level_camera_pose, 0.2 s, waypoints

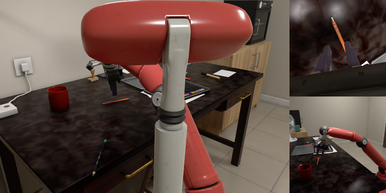R -136 363 978, 2 96 29, -32 -27 91, 30. Camera 435, 0 37 93, 100 -1 0
R466591494502596529468473591030

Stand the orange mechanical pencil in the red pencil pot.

R464593496502595530457474586030
